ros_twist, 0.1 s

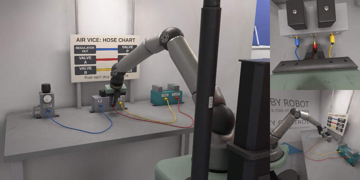R 699 160 55, 43 0 -90, 0 -100 0, 14. Base. Camera -667 639 438, 89 -40 -20, -41 -91 2

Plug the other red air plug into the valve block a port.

twist: {linear: {x: 0.049, y: 0.000, z: 0.001}, angular: {x: 0.00, y: 0.00, z: 0.00}}
gripper: {position: 0.000}
cmd_vel: {linear: {x: 0.000, y: 0.000}, angular: {z: 0.00}}
